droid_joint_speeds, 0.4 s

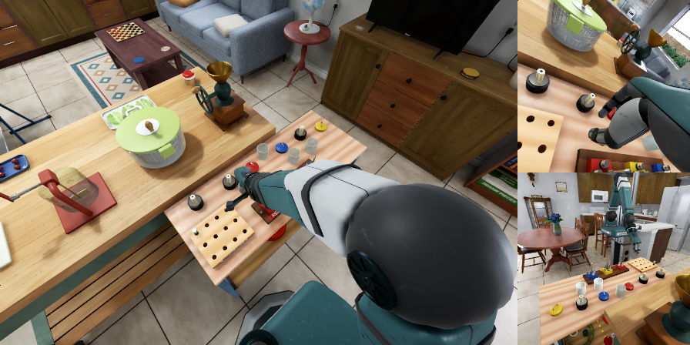R joints -77 27 120 -6 9, 165 529 159, -8 7 -99, 36 93 4, 12, tips 15 28 124, 16 66 125, 6 44 74. Torso joints 726. Base. Head 50 57. Camera -15 227 805, 35 42 -84, 77 -64 0

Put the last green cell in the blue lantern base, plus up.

[-0.45, 0.04, 0.08, -0.26, 0.78, 0.87, 0.000, 0.000, 0.000, 0.000, 0.000, 0.000, 0.000, 0.000, 0.000, 0.000, 0.000, 0.000, 0.000, 0.00, 0.00]
